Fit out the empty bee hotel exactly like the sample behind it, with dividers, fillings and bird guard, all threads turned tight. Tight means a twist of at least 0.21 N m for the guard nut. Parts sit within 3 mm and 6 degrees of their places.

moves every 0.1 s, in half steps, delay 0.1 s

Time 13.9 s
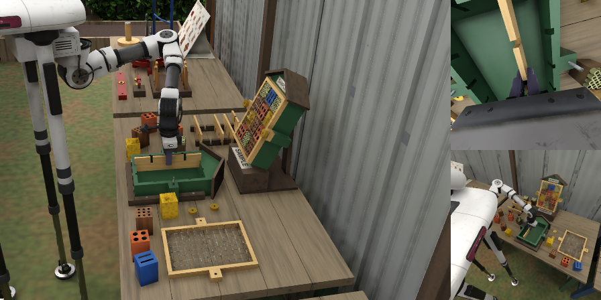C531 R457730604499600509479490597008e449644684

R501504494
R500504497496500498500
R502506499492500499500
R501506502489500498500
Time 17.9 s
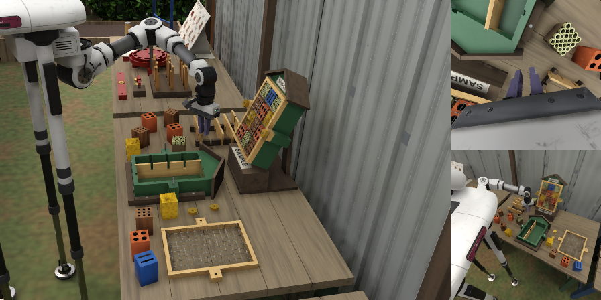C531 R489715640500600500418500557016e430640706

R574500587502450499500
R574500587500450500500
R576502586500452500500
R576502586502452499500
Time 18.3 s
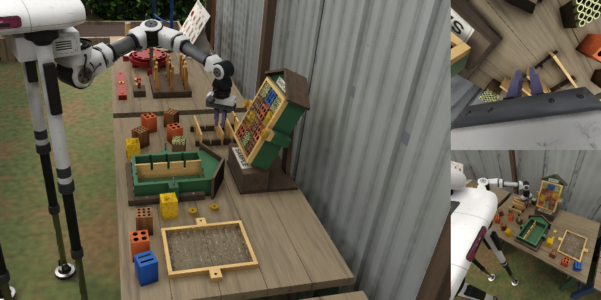C531 R507715660500600499402500520016e431643706

R575502584502452499500
R568504579502456499500
R560506568502462499500
R544506550502474499500
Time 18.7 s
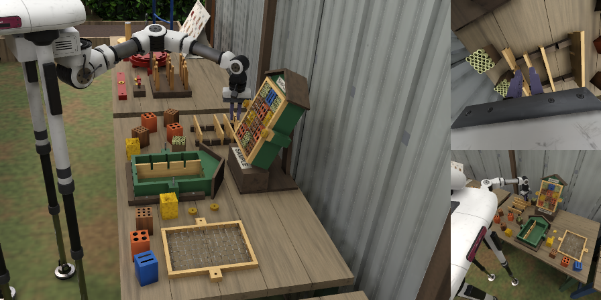C531 R521716677500600500401500487016e436647702

R527506530500486500500
R515504514
R506502505
hold
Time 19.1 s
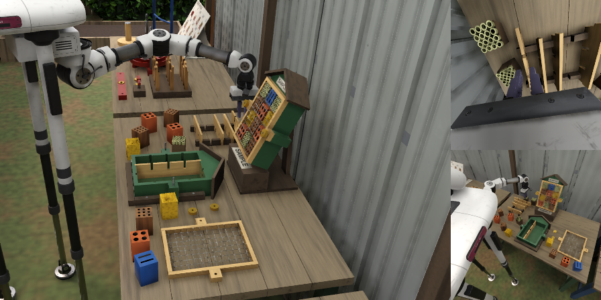C531 R526717683500600499403499478016e439649700

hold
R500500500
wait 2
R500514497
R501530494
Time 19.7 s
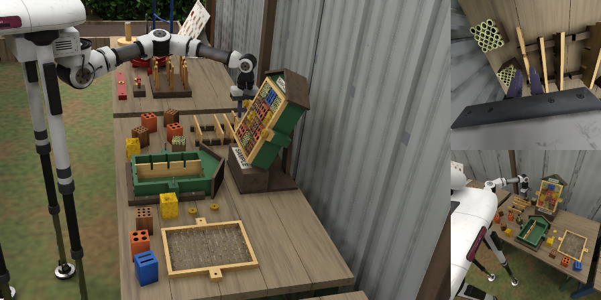C531 R527717683500600500402500478016e439649700

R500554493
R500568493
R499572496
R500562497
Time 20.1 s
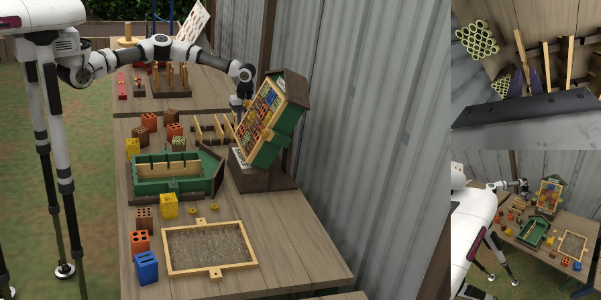C531 R527730682500600500402500478016e440656700

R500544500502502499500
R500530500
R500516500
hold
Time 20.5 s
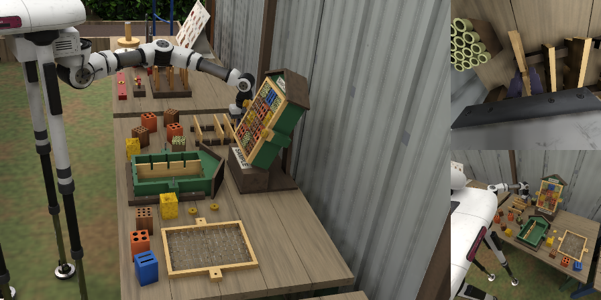C531 R527737682500600500402500479016e441659699

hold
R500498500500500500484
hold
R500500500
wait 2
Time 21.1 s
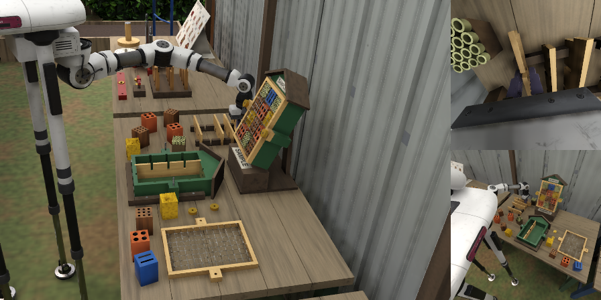C531 R527737682500600500402500479009e441659699

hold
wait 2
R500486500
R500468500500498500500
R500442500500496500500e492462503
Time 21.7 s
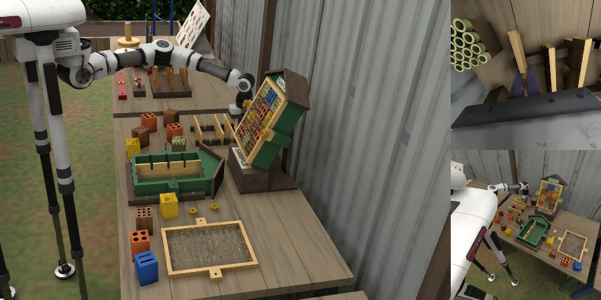C531 R527734682500600500402500478007e440658699

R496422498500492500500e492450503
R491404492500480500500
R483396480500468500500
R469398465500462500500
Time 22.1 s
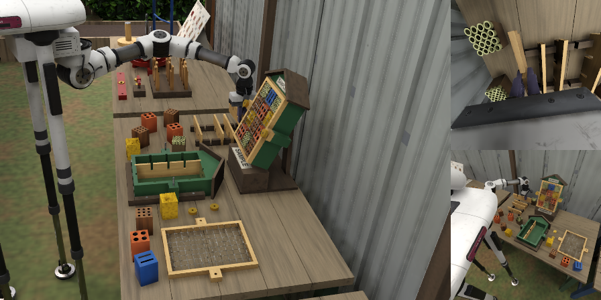C531 R525716680501600500406501466007e438646701

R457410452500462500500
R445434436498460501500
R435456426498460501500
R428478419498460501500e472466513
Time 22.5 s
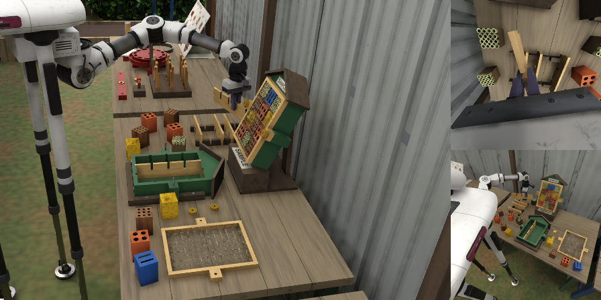C531 R516703670500600500417501444007e433637702

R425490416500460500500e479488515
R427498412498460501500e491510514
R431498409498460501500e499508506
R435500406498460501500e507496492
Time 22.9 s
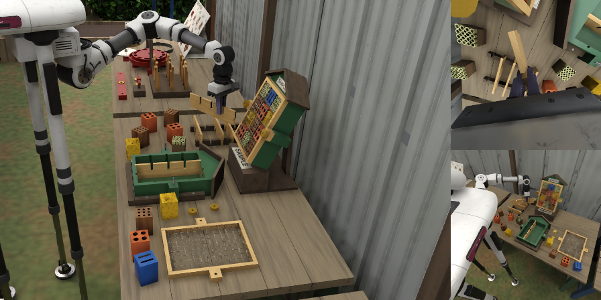C531 R499701650500600500439500421007e429633705

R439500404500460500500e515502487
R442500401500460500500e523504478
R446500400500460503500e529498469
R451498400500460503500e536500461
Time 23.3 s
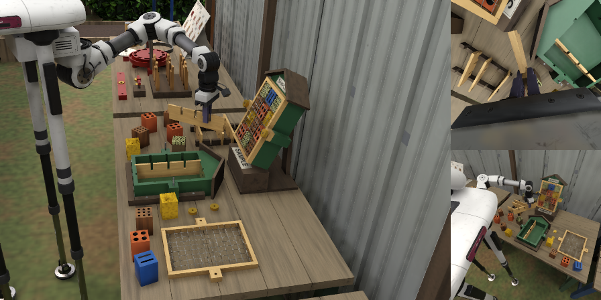C531 R488701633501600501461501408007e431633703

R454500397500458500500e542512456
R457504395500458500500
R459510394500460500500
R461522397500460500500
